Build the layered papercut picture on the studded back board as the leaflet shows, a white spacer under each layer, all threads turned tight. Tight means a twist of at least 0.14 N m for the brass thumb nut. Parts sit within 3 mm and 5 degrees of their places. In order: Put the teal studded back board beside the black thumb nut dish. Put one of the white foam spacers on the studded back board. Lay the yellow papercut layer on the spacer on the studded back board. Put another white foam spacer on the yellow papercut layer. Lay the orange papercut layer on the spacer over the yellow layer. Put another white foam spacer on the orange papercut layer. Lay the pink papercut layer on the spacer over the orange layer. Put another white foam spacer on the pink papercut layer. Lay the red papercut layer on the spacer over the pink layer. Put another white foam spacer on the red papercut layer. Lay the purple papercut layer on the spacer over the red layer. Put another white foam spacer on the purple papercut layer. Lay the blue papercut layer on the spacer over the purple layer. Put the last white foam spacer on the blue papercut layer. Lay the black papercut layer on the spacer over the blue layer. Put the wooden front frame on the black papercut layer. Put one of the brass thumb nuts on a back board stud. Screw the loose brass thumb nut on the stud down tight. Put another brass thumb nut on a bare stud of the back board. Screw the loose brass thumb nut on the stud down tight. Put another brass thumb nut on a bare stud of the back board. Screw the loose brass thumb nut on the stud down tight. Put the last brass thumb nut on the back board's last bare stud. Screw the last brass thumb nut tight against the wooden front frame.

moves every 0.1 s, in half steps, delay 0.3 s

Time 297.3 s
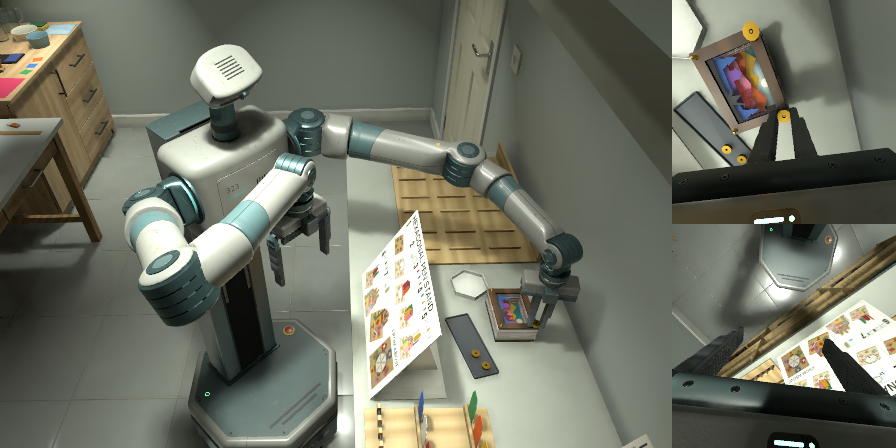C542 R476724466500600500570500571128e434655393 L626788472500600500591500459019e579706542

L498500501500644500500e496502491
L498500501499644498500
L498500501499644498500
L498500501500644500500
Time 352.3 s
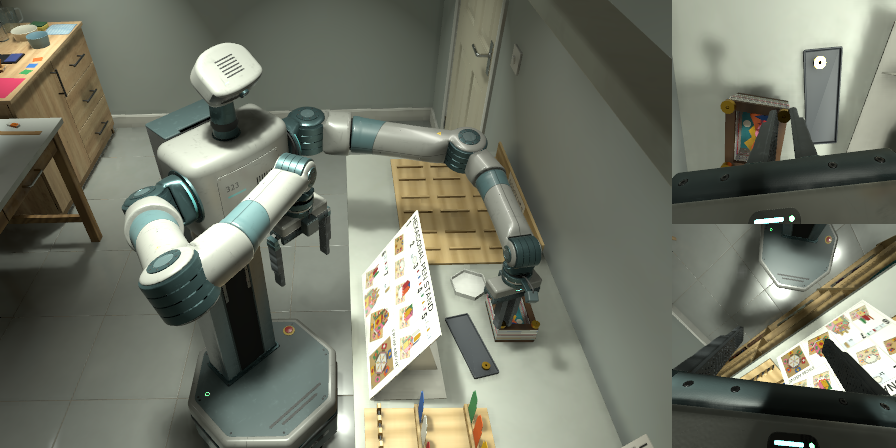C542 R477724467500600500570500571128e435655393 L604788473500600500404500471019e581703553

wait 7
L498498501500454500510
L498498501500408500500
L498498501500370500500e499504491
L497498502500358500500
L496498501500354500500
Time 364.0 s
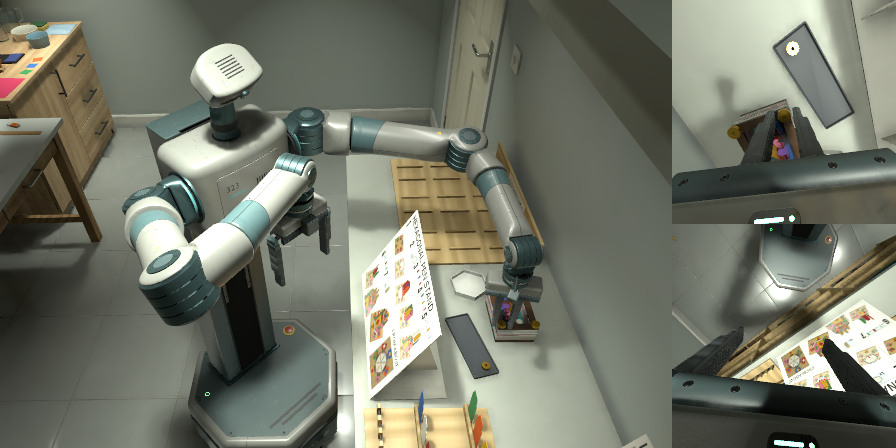C542 R477724467500600500570500571128e435655393 L604788473499600500402499519029e581702553

L497496499500500500471
hold
hold
hold
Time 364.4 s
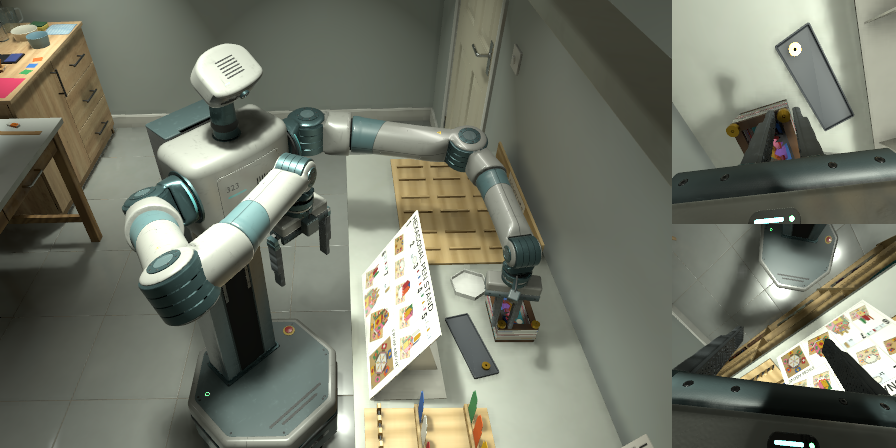C542 R477724467500600500570500571128e435655393 L604788473500600500402500518026e581701553

L498502501
L498508501
L498510501500526500500
L498512501500568500500e498506487
L498512501500610500500e499502491
L498512501500634500500
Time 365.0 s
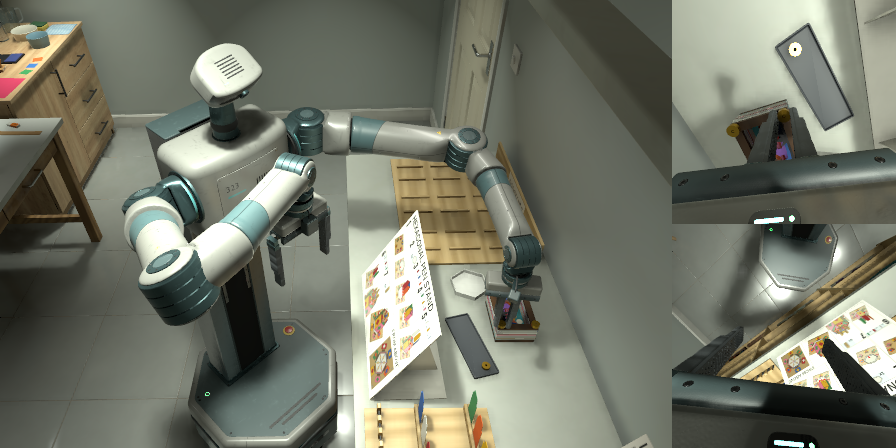C542 R476724467500600500570500571128e435655393 L604788473500600500402500520019e581702553

L498512501500644500500
L498512501502646499500
L497512502502646499500e498508497
L497512502500644500500e498506494
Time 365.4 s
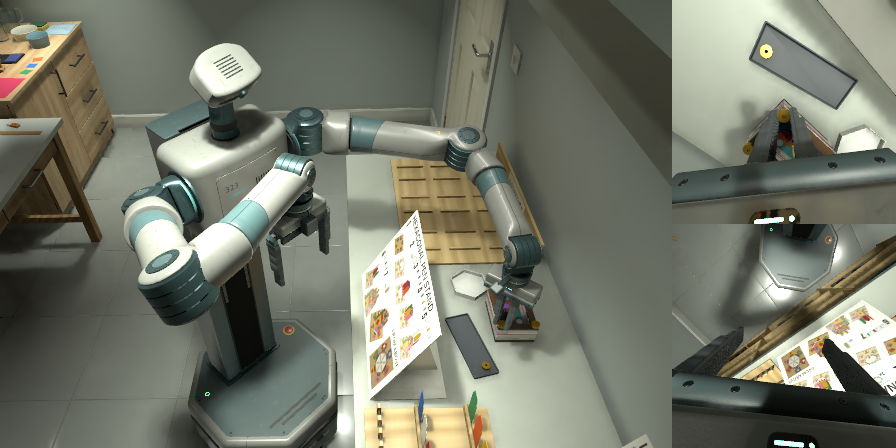C542 R476724467500600500570500571128e435655393 L604788473500600500428500570019e581701553

L497512502500644500500e498502494
L497512502500646500500
L497512502500646500500
L497512502502646499500
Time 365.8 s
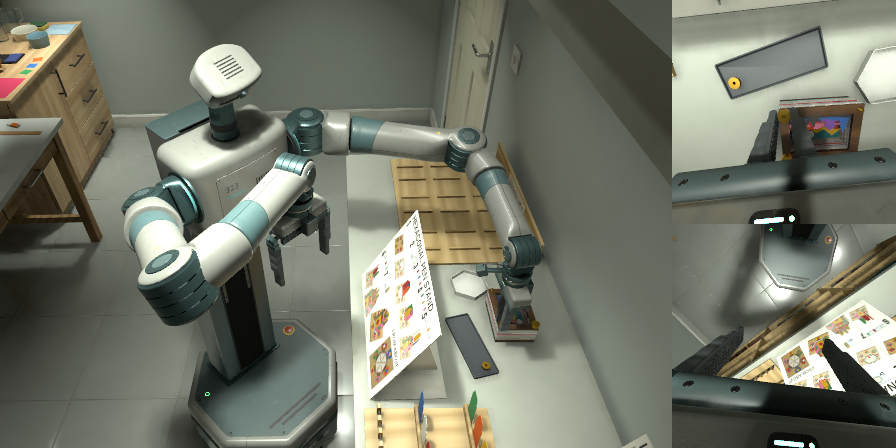C542 R476724466500600500570500571128e434655393 L604788472500600500513500599019e581701553

L497512502502646499500e498508494
L497512502502646499500e498506494
L497512502500646500500e498504494
L497512502500644500500e499508491
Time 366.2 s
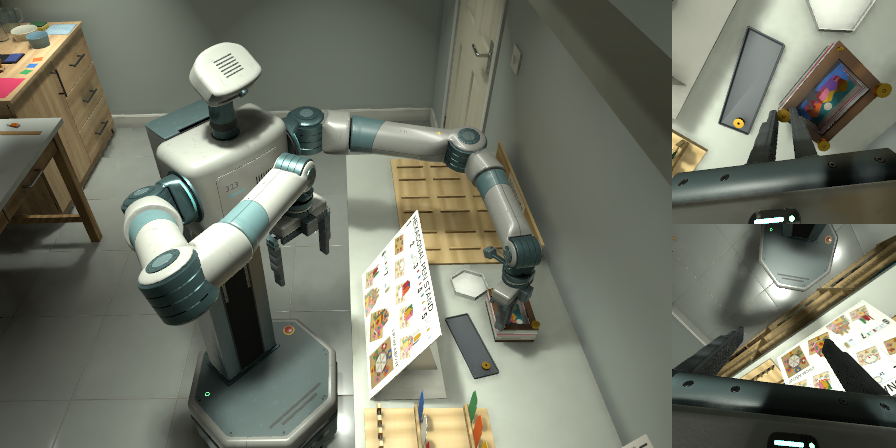C542 R476724467500600500570500571128e435655393 L604788472500600500576500565019e581702553

L497512502500644500500e499508491
L498512504500646500500e499506496
L498512504500646500500
L499512503500646500500
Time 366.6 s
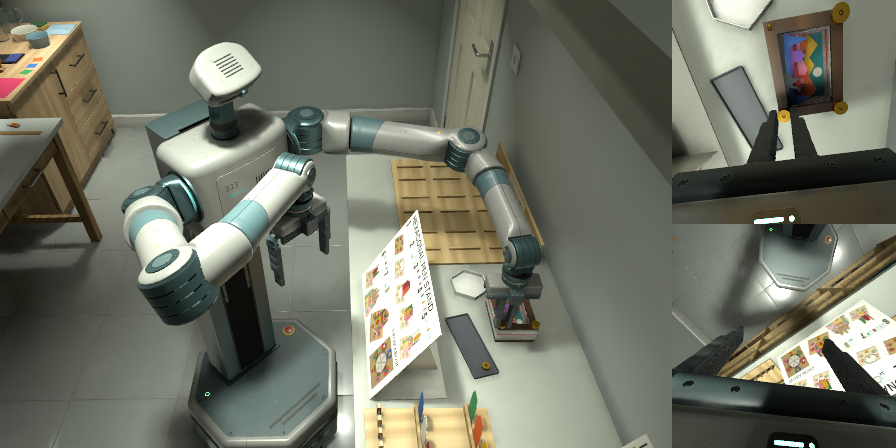C542 R476724467500600500570500571128e435655393 L604788472500600500598500478019e581702552

L499512503502646499500
L499512503501646497500e499508491
L499512503499646498500e499506496
L498512501500644500500e498504497
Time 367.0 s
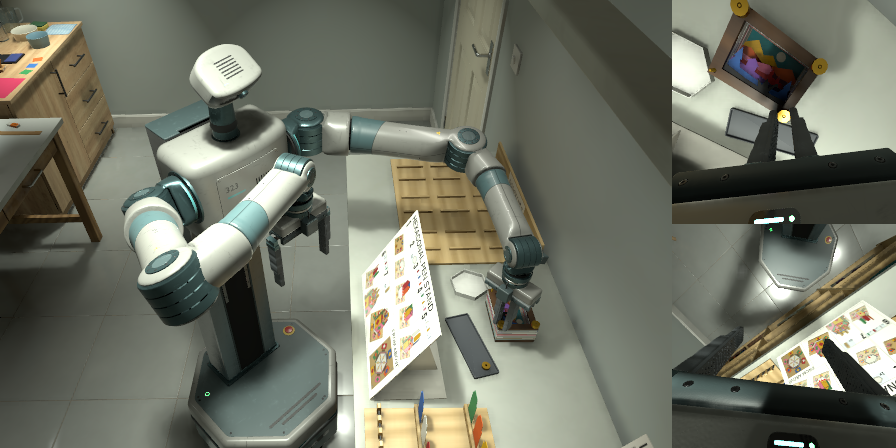C542 R476724467500600500570500571128e434655393 L603788472499600500549500413019e581702552

L498512501500644500500e498506494
L498512501500644500500e498508494
L498512501500646500500e498508494
L498512501500646500500e498508494
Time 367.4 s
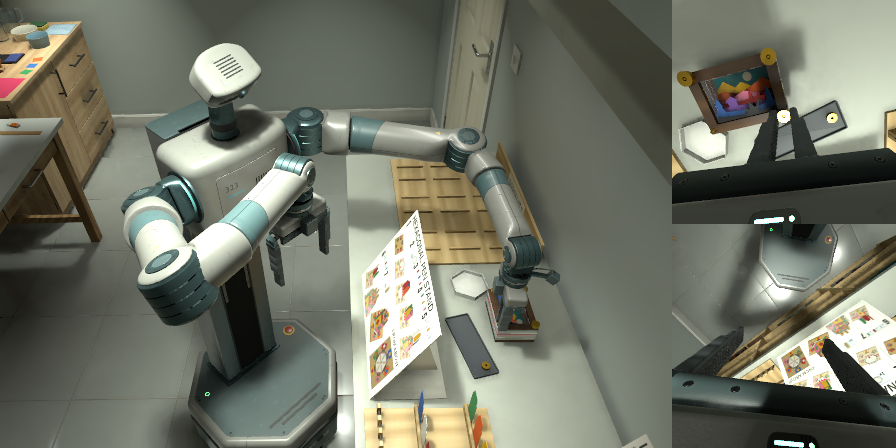C542 R476724467500600500570500571128e434655393 L603788473500600500480500402019e581702552

L498512501500620500500e498502494
L498512501500576500500
hold
hold
